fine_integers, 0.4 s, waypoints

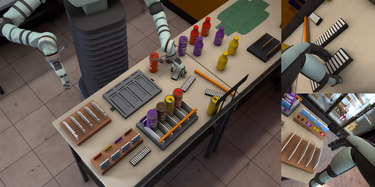R 479 -341 274, 0 0 -100, 100 0 0, 81, tips 13 -10 103, 18 89 104, 3 90 105. L 508 289 16, -8 -6 -99, -77 -63 11, 50, tips 13 -8 105, 20 -71 106, 5 -71 105. Base. Camera 1472 -415 1511, -51 25 -82, 43 90 0
47876,-34138,27417,-22203,-22182,6,8060,1261,-1034,10330,1783,8899,10428,339,8963,10528,50782,28950,1590,27509,-13103,-738,4959,1291,-844,10467,1977,-7076,10560,523,-7050,10534,0,0,0

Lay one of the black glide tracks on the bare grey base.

47874,-34142,27396,-22203,-22180,3,8060,1258,-1031,10331,1784,8896,10429,337,8961,10529,50786,28950,1627,27452,-13234,-707,4089,1291,-1244,10467,1977,-6676,10560,523,-6550,10534,0,0,0
